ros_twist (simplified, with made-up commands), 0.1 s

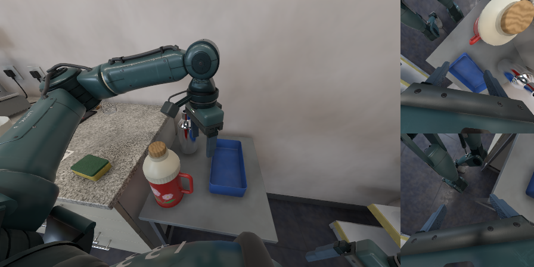R 222 -242 120, -13 42 -90, 68 70 23, 100. L 383 109 303, 1 0 -100, 71 71 1, 80. Base. Head 18 38. Camera 111 26 556, 75 24 -61, 31 -95 0

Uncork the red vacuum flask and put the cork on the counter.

right_twist: {linear: {x: 0.053, y: 0.191, z: -0.024}, angular: {x: 0.34, y: 0.24, z: -0.60}}
right_gripper: {position: 0.060}
left_twist: {linear: {x: -0.031, y: 0.112, z: 0.019}, angular: {x: 0.01, y: -0.03, z: -0.68}}
left_gripper: {position: 0.080}
cmd_vel: {linear: {x: 0.000, y: 0.000}, angular: {z: 0.00}}
head: {pan: 0.00, tilt: 0.00}
